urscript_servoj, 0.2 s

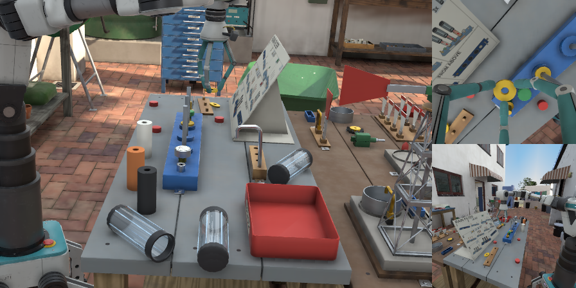R joints 115 46 -108 88 -77 86 49, 582 -211 151, 1 0 -100, -98 18 -1, 36, tips 0 -23 200, 22 13 199, -21 13 199. Torso joints 281. Base. Camera -60 -1663 574, 39 85 -36, 92 -40 6
servoj([2.0125, 0.8092, -1.8919, 1.5394, -1.3399, 1.5075, 0.8615])
rq_move(203)
set_thumb([0.000, -0.023, 0.200])
set_index([0.022, 0.013, 0.199])
set_middle([-0.021, 0.013, 0.199])
set_torso([0.281])
set_base([0.000, 0.000, 0.0000])

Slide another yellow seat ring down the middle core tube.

servoj([2.0927, 0.9685, -1.8782, 1.6733, -1.3351, 1.5962, 0.8468])
rq_move(224)
set_thumb([0.000, -0.021, 0.199])
set_index([0.019, 0.011, 0.198])
set_middle([-0.018, 0.011, 0.199])
set_base([0.000, 0.000, 0.0002])
